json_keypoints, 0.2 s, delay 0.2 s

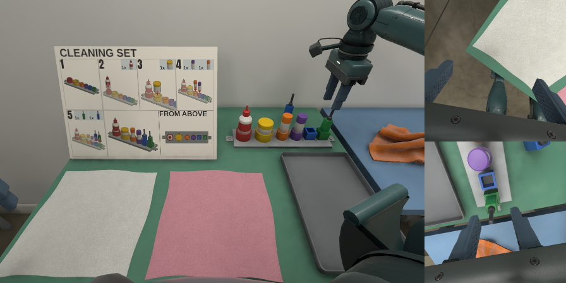R 417 -551 138, -1 -2 -100, 91 -41 0, 42. L 386 229 165, 0 0 -100, 0 -100 0, 110. Base. Head -25 42. Camera 104 -36 435, 67 -31 -67, -42 -91 0
{"right": {"points": [417.7, -548.3, 258.3, 388.4, -538.1, 138.3, 444.9, -563.6, 138.3]}, "left": {"points": [385.9, 229.4, 284.6, 386.1, 164.3, 164.7, 385.9, 294.3, 164.6]}, "base": [0.0, 0.0, 0.000], "head": [-0.437, 0.733]}

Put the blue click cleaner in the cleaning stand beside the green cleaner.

{"right": {"points": [501.4, -521.9, 274.6, 470.0, -515.9, 154.8, 529.8, -532.4, 154.4]}, "left": {"points": [386.4, 229.5, 284.3, 386.6, 164.4, 164.4, 386.4, 294.4, 164.2]}, "base": [0.1, -0.2, 0.000]}
